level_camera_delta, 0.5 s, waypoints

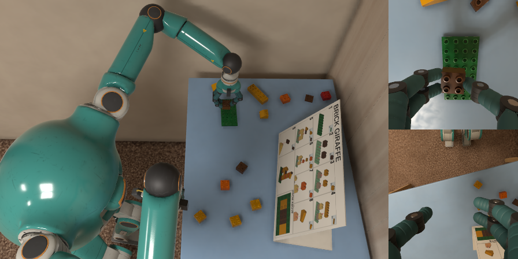R -73 899 283, 0 100 0, 22 0 97, 55, tips 0 -37 145, 12 35 146, -12 35 146. L 105 1191 832, -1 100 0, 100 1 -5, 25, tips 0 21 145, 12 -21 146, -12 -21 146. Base. Camera 1253, -2 86 51, 100 2 0

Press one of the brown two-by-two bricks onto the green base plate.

R501500499500500500501t500499500i500500500m500500500 L500510516501486500485t500471486i500523491m500524490 B500500500
